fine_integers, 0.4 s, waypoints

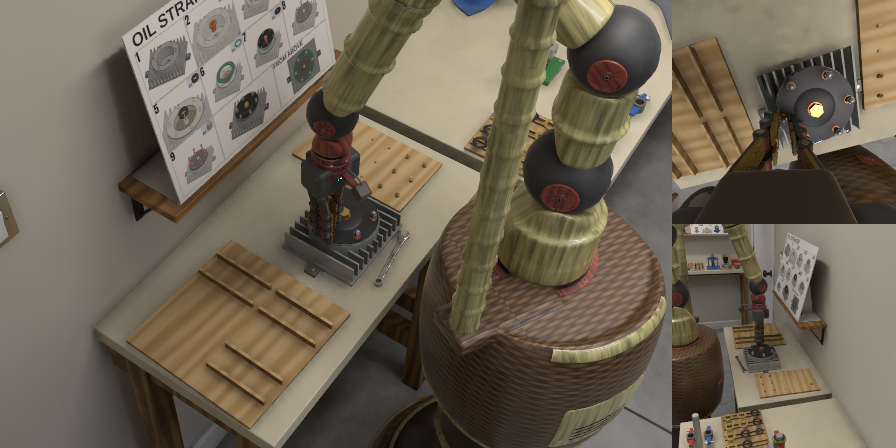R 303 248 84, 1 0 -100, 22 -98 0, 13. Camera -601 755 1329, 56 -32 -77, -47 -88 3
30294,24812,8447,31220,3486,81,1299

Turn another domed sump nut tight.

30437,24804,8302,31212,3478,57,1
